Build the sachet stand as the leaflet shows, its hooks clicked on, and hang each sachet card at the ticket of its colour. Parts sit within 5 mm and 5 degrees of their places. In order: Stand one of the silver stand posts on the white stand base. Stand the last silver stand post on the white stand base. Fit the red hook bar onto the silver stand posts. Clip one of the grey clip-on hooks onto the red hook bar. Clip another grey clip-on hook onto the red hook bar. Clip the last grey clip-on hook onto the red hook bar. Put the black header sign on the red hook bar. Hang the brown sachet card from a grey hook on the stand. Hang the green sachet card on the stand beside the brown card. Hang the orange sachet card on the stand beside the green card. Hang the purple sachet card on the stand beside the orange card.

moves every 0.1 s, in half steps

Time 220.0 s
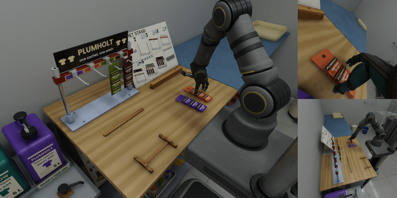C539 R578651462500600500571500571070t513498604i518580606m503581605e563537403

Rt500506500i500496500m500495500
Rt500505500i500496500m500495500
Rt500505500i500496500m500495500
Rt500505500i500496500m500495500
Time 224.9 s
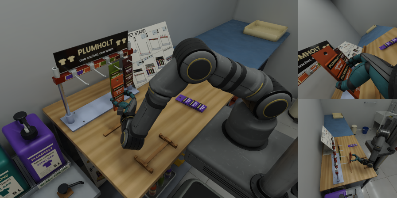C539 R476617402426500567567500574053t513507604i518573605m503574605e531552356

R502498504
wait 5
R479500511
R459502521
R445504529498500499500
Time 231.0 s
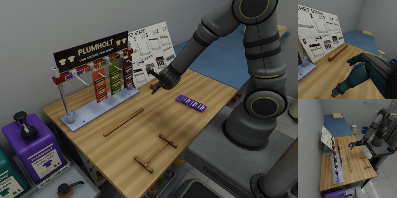C539 R522626431463588531564499577081t513492604i518585606m503586605e564522375

R634540545468498463500
R635544537469498464500
R636546533469500464500
R635546530469500464500
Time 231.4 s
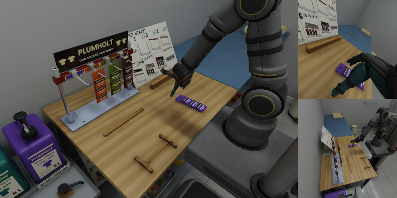C539 R541632436479596517563499578081t513492604i518585606m503586605e568521379

R629546528471500465500
R603546523478498473500
R573546516485498481500
R541534509
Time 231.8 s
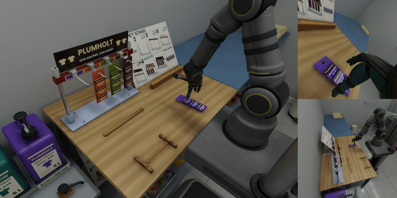C539 R563641440498600502562500578081t513492604i518585606m503586605e567524386

R519520505496500495500
hold
hold
hold
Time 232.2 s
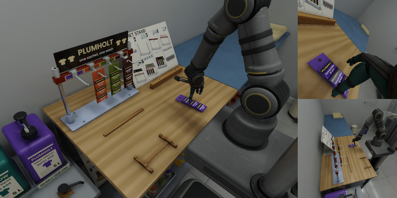C539 R565643441500600500562500578081t513492604i518585606m503586605e566525388

hold
hold
hold
R497500500
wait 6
R502526501t500506500i500497500m500495500
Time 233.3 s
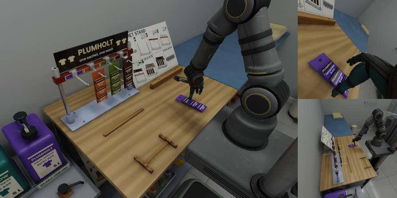C539 R565643441500600500562500578081t513493604i518585606m503586605e566525388

R503550502i500497500
R503570502i500498500e446548534
R502570501t500504500i500502499m500495500
R500550500t500505500i500503498m500495500
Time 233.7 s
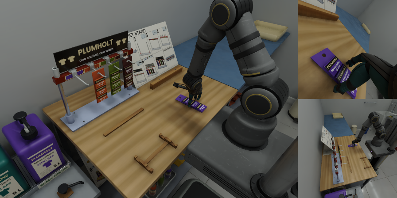C539 R565654441500600500562500578067t513500604i518579607m503580605e559532393

Rt500506500i500505498m500495500
Rt500505500i500508498m500495500
Rt500505500m500495500
Rt500505500
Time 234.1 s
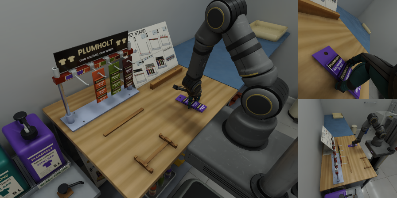C539 R565655441500600500562500578063t513505604i518585606m503577605e556534395

R500502500t500505500m500495500
Rt500505500m500499500
Rt500503500i500498500
Rt500508500i500495501m500497500
Rt500512499i500493502m500495500
Ri500494502
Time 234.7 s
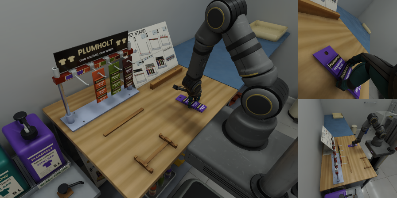C539 R565655441500600500562500578058t513509604i518583606m503576605e556534395

Rt500511499i500494501m500492500
hold
Rt500510499i500498500
R497490500t500511499
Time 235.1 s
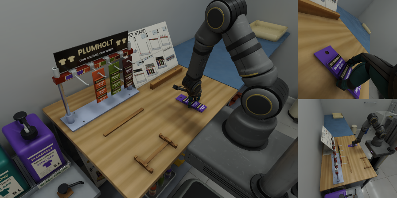C539 R565655441500600500562500578054t513510604i518578607m503576605e556534395

R490468497502502504500
R464446491507502510500m501490499
R429436481515502519500
R398434472522500527500
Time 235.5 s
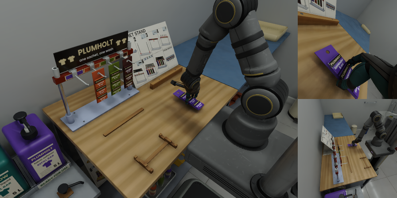C539 R558648439494600505563500578054t514511604i518579607m503576605e560529390

R382436470527500531500
R375438466529502535500
R373442462529502535500
R373444456529502537500
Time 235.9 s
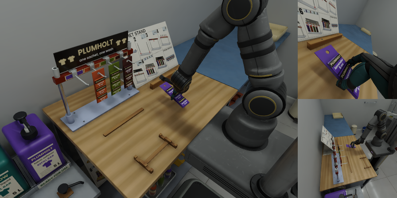C539 R538638434476595521563499577054t514511604i518578607m503576605e561525381

R372448450529500537500
R374452442529500537500
R376458436531500536500
R378462430531502536500
